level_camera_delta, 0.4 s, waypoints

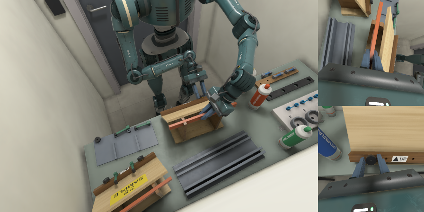R 149 770 515, 26 59 -76, -88 -19 -44, 35. L 121 649 331, -55 81 -18, -32 -1 95, 9. Base. Camera 842, -8 86 51, 100 10 0

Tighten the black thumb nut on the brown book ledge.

R501501500473439579500 L500501500500500500491 B501500500
